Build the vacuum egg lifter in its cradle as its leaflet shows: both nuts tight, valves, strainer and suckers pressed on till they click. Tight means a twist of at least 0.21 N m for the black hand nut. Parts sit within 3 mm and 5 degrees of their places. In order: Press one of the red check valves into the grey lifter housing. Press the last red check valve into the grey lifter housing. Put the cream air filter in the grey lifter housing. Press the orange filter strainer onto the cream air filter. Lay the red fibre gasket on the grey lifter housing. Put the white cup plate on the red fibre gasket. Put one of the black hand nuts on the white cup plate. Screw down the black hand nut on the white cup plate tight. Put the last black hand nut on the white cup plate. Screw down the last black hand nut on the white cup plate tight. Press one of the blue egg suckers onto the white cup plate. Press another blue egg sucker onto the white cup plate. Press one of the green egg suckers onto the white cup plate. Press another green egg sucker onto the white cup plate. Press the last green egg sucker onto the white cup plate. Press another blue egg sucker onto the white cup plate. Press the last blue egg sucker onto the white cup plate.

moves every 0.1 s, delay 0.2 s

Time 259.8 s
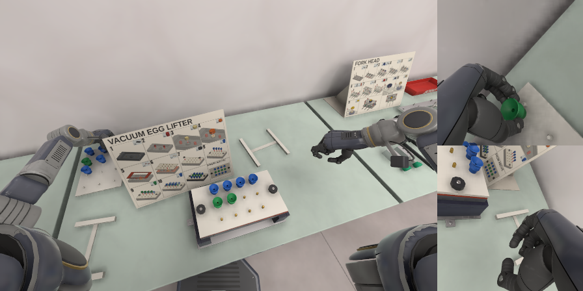C552 R590619330500600501409500541008t517530607i518563608m507543574r490540566l479539559e625578246 L371658370500600500503500400020t515472625i524437626m506436625r490460565l478461558e386592270 E500552

L502459498500501500500m500509496r500500497e488480495
L505450496500503500500r500500497l500500498e487477494
L509446495500504500500i498511496r500500497l500500498e488477493
L512445493500505500500l500500498e489477494
L517447491500506499500r500499497l500499498e490476494
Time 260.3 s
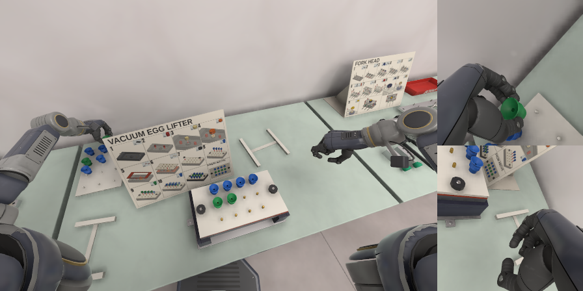C552 R590619330500600501409500541008t517530607i518563608m507543574r490540566l479539559e625578246 L372640370499600500500500400020t515471624i524437626m506436625r490460560l479460554e382585267 E500552

L521449490500506499500
L525452488500505500500
L530454486499506500500r500499499l500499499
L533457484499506500500e495479495
L536461482500506499500e496481495
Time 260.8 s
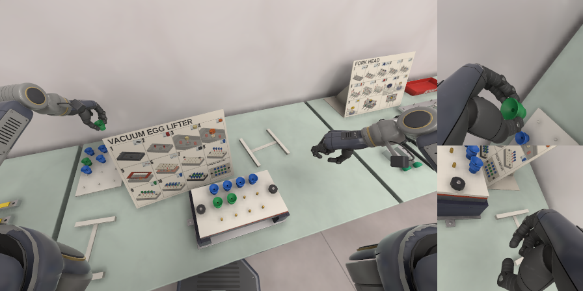C552 R590619330500600501409500541008t517530607i518563608m507543574r490540566l479539559e625578246 L384612365499600501490501401020t515472625i524437625m506437625r490459557l478459552e377572262 E500552

L540466481500506499500r499499499e497483496
L542469480500506499500e498483498
L544473478499506500500
L546476478500506500500
L548481478500506499500
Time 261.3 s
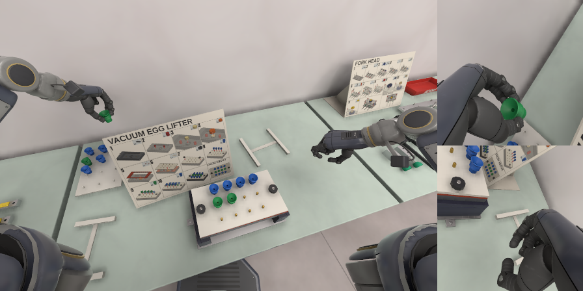C552 R590619330500600501409500541008t517530607i518563608m507543574r490540566l479539559e625578246 L405593355499600501478500402020t515472625i524437625m506437625r490458556l478458551e374562258 E500552

L549484477500506499500e502488506
L549488476499506499500e502486508
L549492476499505500500e503486511
L550496476500505500500t501480494r500499500e505488515
L551498476500506499500e506491518
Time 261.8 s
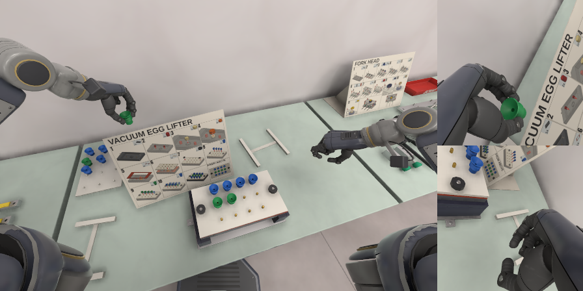C552 R590620330500600501409500541008t517530607i518563608m507543574r490540566l479539559e625578246 L431585343499600500468500405020t515472625i524437625m506437625r490458556l478458551e374556260 E500552

L550501476500506499500e509489522
L550505476500506500500
L549507476500506500500
L549510476500506499500e517491532
L548514477500506499500e521490534
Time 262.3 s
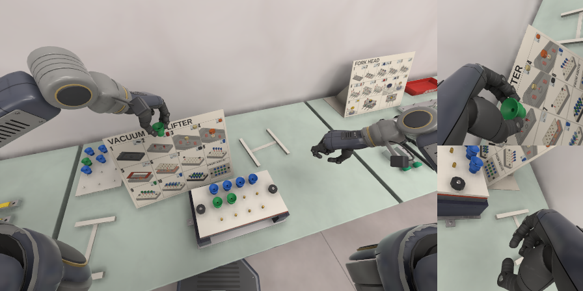C552 R590619330500600501409500541008t517530607i518563608m507543574r490540566l479539559e625578246 L462586330499600501457500410020t515472625i524437625m506436625r490457556l478458551e380549274 E500552

L548516477500506500500
L547519477500506500500
L545522478500506500500
L544525479500506499500e539503538
L543528479500506499500e543506536
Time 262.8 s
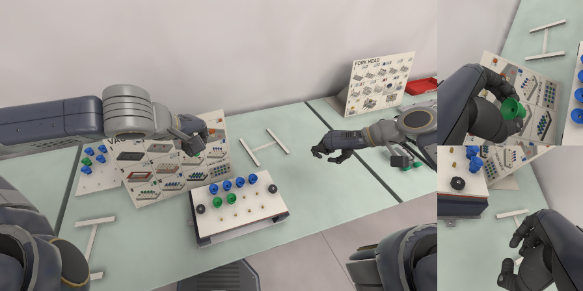C552 R590619330500600501409500541008t517530607i518563608m507543574r490540566l479539559e625578246 L488595318499600500447500415020t515472625i524437625m506436625r490457556l478458551e395545295 E500552

L540531479500506500500e546512533
L538533480500505500500e547518529
L536536482500504499500e547522523
L534539483500504499500e545525518
Re500499502 L530539484e542528513
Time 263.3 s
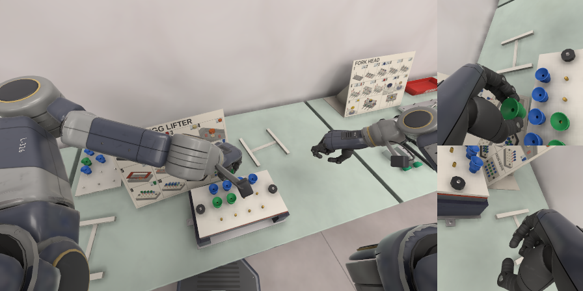C552 R589619330500600501409500541008t517530607i518563608m507543574r490540566l479539559e625578246 L508611309499600500440499420020t515472625i524437625m506436625r490457556l478458551e415550310 E500552

L525537486e536528508
L517528490e525521504
L507512495
hold
L498499499
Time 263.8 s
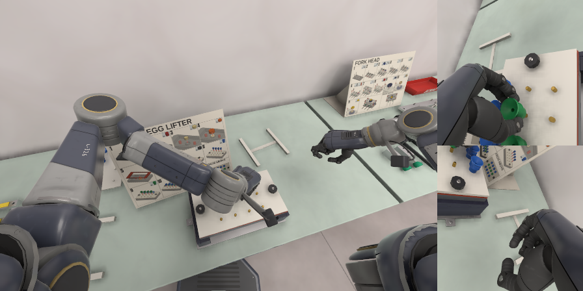C552 R589619330500600501409499541008t517530607i518563608m507543574r490540566l479539559e624578246 L522629303499600500437500422020t515472625i524437625m506436625r490457556l478458551e436563317 E500552

hold
L498500500
L497500501
L497502500
L497505499
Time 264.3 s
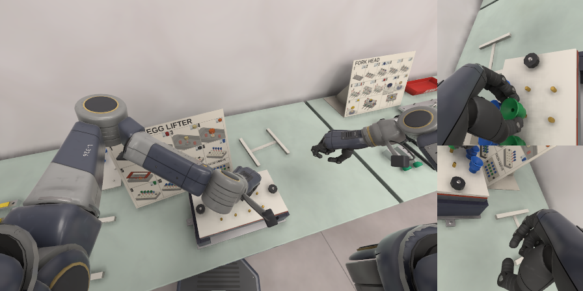C552 R589619330500600501409499541008t517530607i518563608m507543574r490540566l479539559e625578246 L522629303500600500437500422020t515472625i524437625m506436625r490457556l478458551e436563317 E500552

L498507499
L499508500
L499508499
L499508499
L499506499
